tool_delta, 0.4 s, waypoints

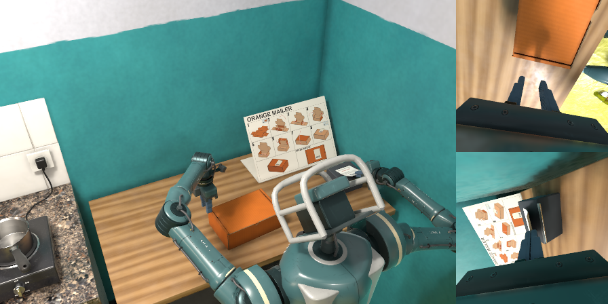R 501 1133 1401, -34 53 78, 22 85 -48, 0. L -114 1095 1185, 1 100 1, 47 0 -88, 30. Base. Camera 1252, -2 58 81, 100 3 0

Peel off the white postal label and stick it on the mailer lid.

R500462495500500500500 L500500500
